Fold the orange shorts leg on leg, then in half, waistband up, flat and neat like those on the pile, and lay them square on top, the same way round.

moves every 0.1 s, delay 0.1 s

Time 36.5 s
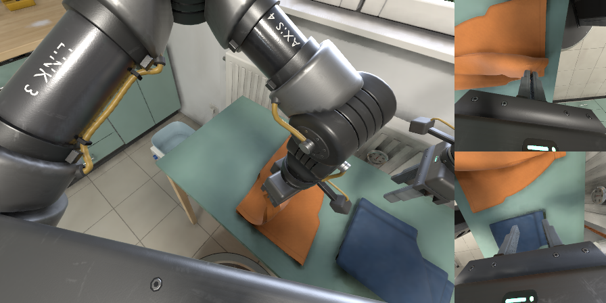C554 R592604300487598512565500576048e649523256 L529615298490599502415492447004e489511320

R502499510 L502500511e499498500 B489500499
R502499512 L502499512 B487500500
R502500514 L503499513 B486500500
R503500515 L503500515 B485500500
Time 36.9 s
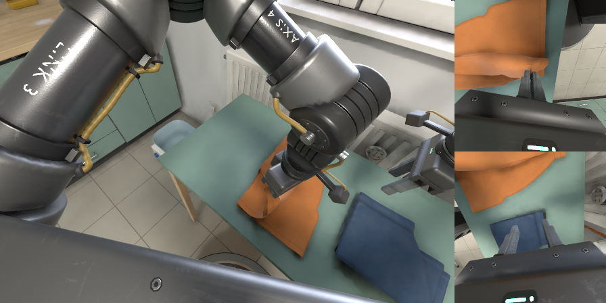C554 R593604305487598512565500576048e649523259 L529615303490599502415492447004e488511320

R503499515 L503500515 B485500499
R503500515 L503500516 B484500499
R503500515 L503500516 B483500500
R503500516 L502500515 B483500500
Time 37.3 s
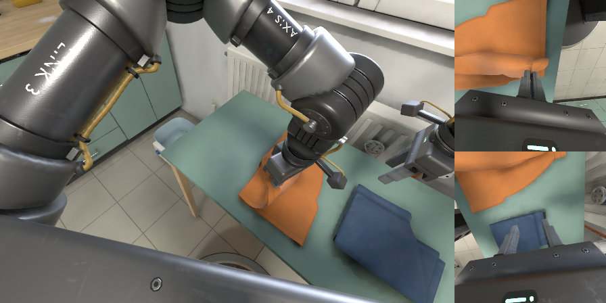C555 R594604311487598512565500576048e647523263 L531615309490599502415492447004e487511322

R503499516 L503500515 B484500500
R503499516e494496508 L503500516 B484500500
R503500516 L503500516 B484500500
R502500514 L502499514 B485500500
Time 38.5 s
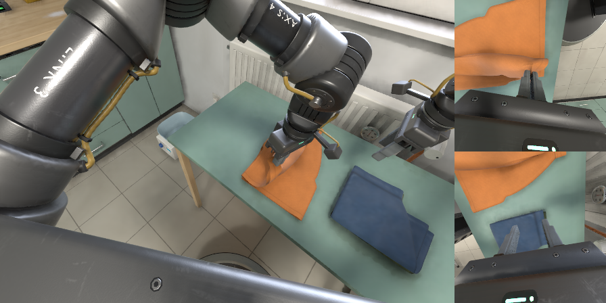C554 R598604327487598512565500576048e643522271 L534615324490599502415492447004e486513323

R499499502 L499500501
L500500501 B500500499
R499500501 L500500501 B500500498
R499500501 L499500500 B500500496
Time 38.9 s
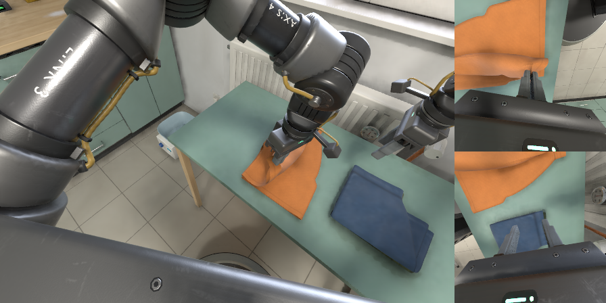C555 R597604327487598512565500576048e642522271 L534615325490599502415492447004e486513322

R498500501 L498499500500499500500 B500500494
R497500502 L497500501e500497499 B500500493
R497500503500499500500 L496500501500499500500 B500500492
R496500504500498500500 L496500501500499500500 B500500491
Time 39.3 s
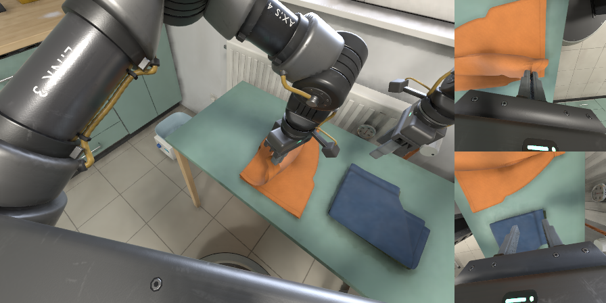C554 R596604328487598512565500576048e642522272 L533615325490599502416492446004e485513323

R494500505 L494500502 B500500489
R493499506500498500500 L493500502500498500500 B500500488
R492500507500498500500 L492499502500498500500 B500500487
R491500508500498500500 L492499502500498500500 B500500485
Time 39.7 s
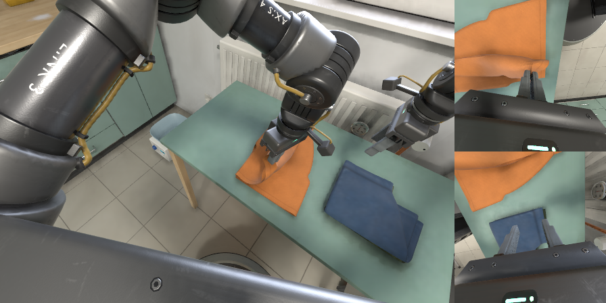C554 R594604330487598511563500578048e640522275 L530615326490599501417492444004e483513324

R490500508500497500500 L491500503500498500500 B500500484
R489499509500497500500 L489500503500497500500 B500500483
R488499510500497500500 L488500503500497500500 B500500483
R487500510500497500500 L488500503500497500500 B500500482
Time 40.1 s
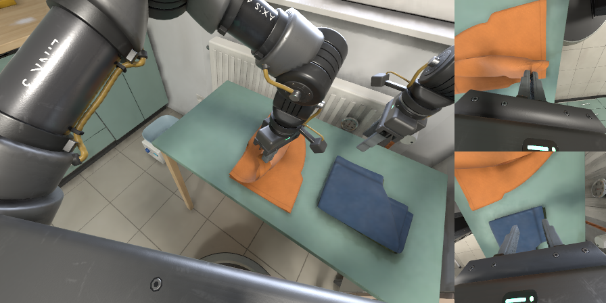C554 R590604334486598511560500580048e636521280 L526615327490599501419492441004e479512326

R486500511500497500500 L487500503500496500500 B500500481
R485500511500496500500 L487499503500496500500 B500500480
R484500511500496500500e486495513 L486499503500496500500 B500500478
R484500511501496500500 L485500503500497500500 B500500478
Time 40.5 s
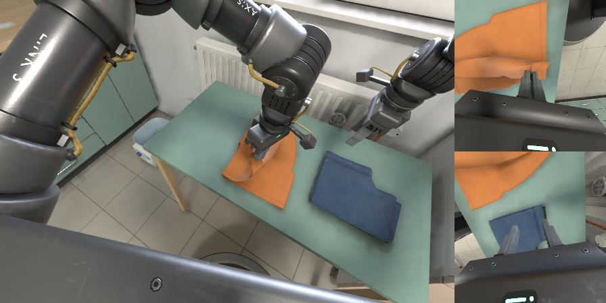C554 R584604339486599509555500583048e631521286 L521615329490599501423492437004e474512328

R483499512501496500500 L484500503500496500500 B500500477
R482499512500496500500 L484500503500496500500 B500500477
R481500512500496500500 L483500503499496501500 B500500476
R480500513500495500500 L482499503500495501500 B500500476
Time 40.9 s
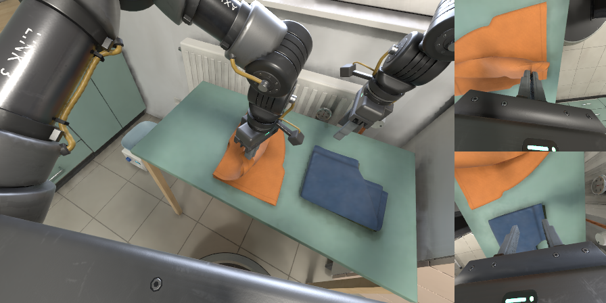C554 R576604344485598509550500586048e625519292 L514615330490599500427492433004e468511330

R479500512500495500500 L482499502500495500500e485496504 B500500476
R479500512500495500500 L482500502500496500500e484496504 B500500475
R479499512500495500500 L482500501500496500500e483498504 B500500475
R478500512500495500500 L482500501500495500500e482499504 B500500475
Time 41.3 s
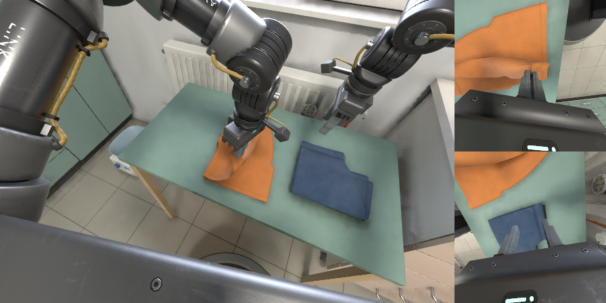C554 R568604349485599508544500590048e617519299 L506615331489599499431492428004e462510332

R477500511500496500500 L481499501500495500500e482498504 B500500475
R477500511501495500500 L480500500500495500500e482498504 B500500474
R478500510501495500500 L481500500500495500500 B500500474
R477500510500495500500 L481500500500495500500 B500500475
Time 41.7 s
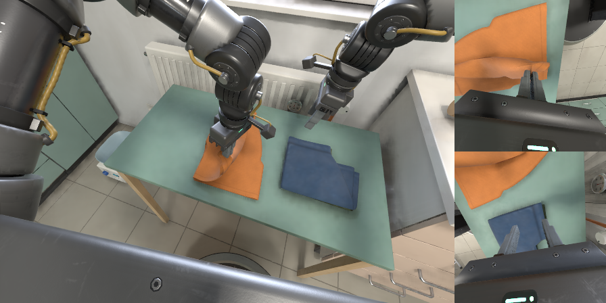C554 R557604355484599507536499593048e607519304 L497615331490599498438492422004e453510335

R476499510500495501500 L481500500500495500500 B500500476
R476499510500495500500 L480500499499495500500 B500500476
R476500509500495500500 L481500499499495500500 B500500475
R477500508500495500500 L482499498500496500500 B500500476
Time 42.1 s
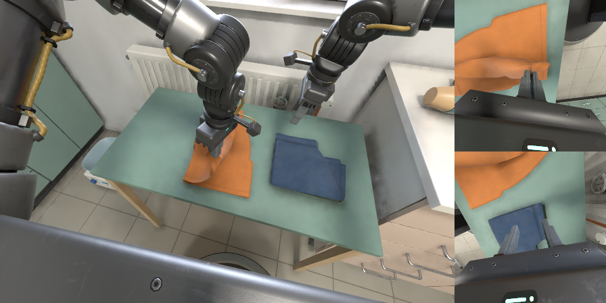C554 R548604358484599505530500595048e599519309 L490615331490599497443492418004e446510335

R478500507500496500500 L482499498500496501500 B500500477
R477500507500495500500 L482500498500495501500 B500500478
R477500507501495500500 L483500498500495500500 B500500478
R478500506501496500500 L483500497500495500500e484497499 B500500479
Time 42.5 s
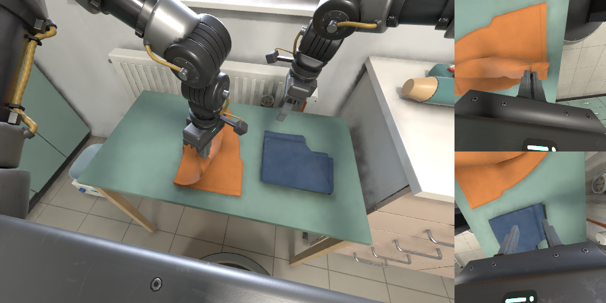C554 R538604362483598504523500597048e589520312 L483615330490599497449492414004e439510336

R479500505500496500500 L483500497500496500500e485497498 B500500480
R480500505500496500500 L484499497500496500500e485498499 B500500481
R480500505500496500500 L485499497500496500500e485499499 B500500481
R481500504500496500500 L486500497500496500500e486499499 B500500482
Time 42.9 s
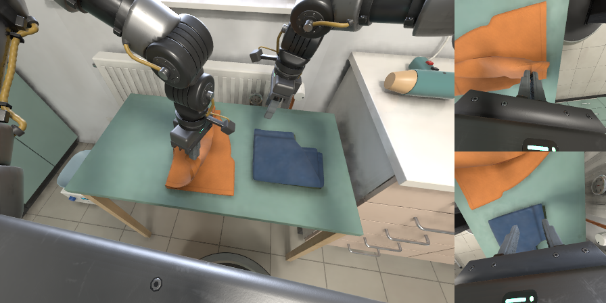C554 R528604364483599503517500599048e579520315 L475615329490599496455492411004e432509336

R482500503500496500500 L487500496500497500500 B500500484
R483499503500497500500 L487500497500497500500 B500500486
R483500503500497500500 L487500497500497500500 B500500486
R484500503500497500500 L488500497500497500500 B500500487
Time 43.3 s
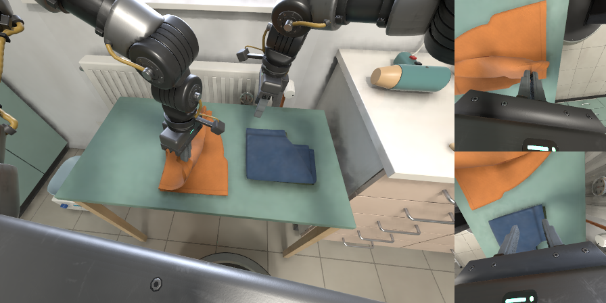C554 R522604365483599502512500599048e572521316 L470615328491599496459492409004e427509335

R486500502501497501500 L490500497500497500500 B500500488
R488499501501497501500 L491500497500497500500 B500500490
R488499501500498500500 L492499497 B500500491
R489499501500498500500 L492499497500498500500 B500500492
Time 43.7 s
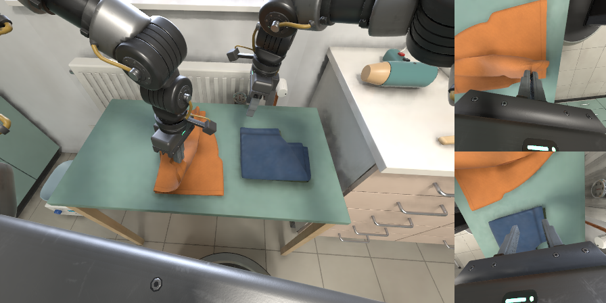C554 R516604366482598502508500600048e567521316 L466615327491599495463492407004e422509335

R490500501500498500500 L493500498 B500500493
R492500501 L495500498500499500500 B500500495
R494500501500499500500 L496500498500499500500 B500500497
R495500500 L496499498500499500500 B500500498
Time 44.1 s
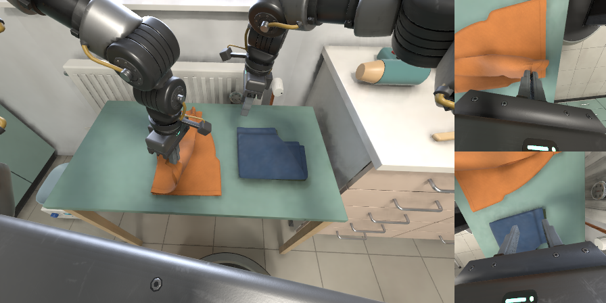C554 R512604367482598501506500600048e562522316 L463615326491599495465492407004e420509334

R495500500500499500500 L497499499500499500500
R497500500500499500500 L498500499
R498500500 L498500499500499500500
hold
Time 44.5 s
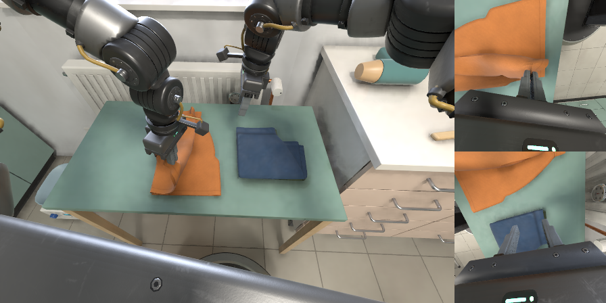C554 R510604367482598501504500600048e560522316 L462615325491599495466492406004e419509334

hold
hold
hold
L503501500501500502500
L506503499501500505500
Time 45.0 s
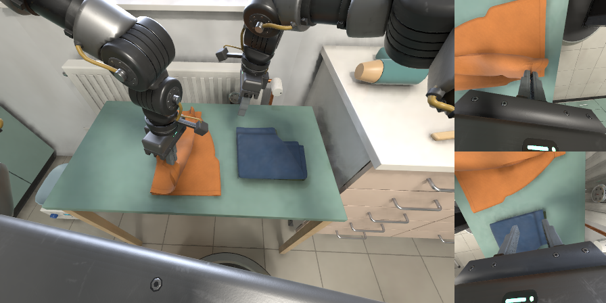C554 R510604367482598501504500600048e560522316 L461615325491599495467492406004e418509334

L508504499501500507500
L509504499502500508500
L510505499502500508500
L511506499502500509500
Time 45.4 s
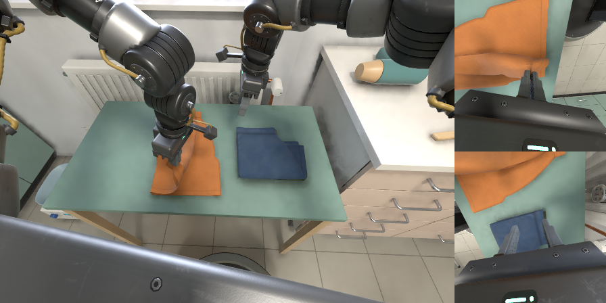C554 R510604367482598501504500600048e560522316 L464616325482598497468491406004e430509336

L511507499502500510500
L512507499502501510500
L512508499501502510500
L512508500501502510500
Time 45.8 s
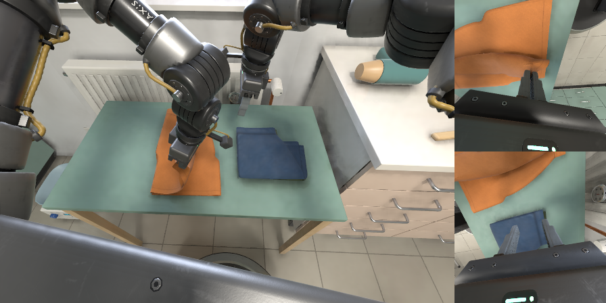C554 R510604367482598501504500600048e560522316 L469619325469595500469489406004e447511336

L511508500502502510500
L512509499502501510500
L511508499502501509500
L511508499502500508500
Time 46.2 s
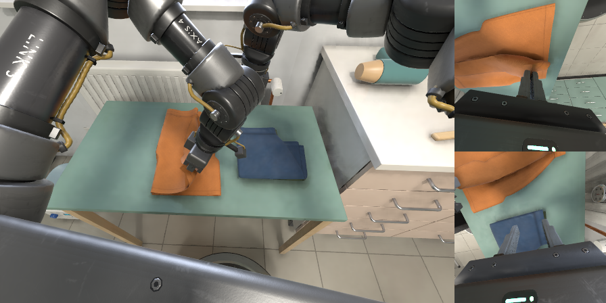C554 R510604367482598501504500600048e560522316 L474623325455589502469487406004e465516335

L510508499502500507500
L509508499501500507500
L508507499501500506500
L508507499501500505500
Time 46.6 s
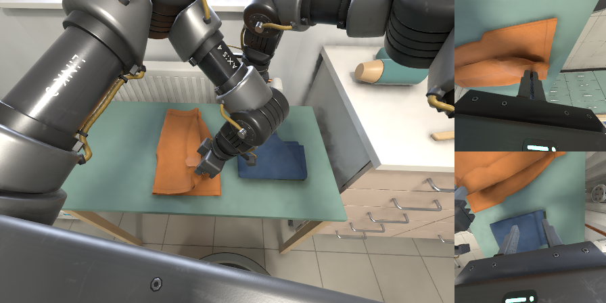C554 R510604367482598501504500600048e560522316 L478626324445583504470485406004e477522332

L507506499501501504500
L506505500501500504500
L505504500501500503500
L505504500501500502500e511504494
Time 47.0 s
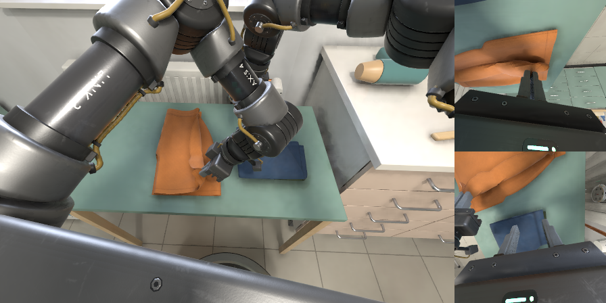C554 R510604367482598501504500600048e560522316 L481629324440579505471484405004e485526329

Le507502496
hold
hold
hold
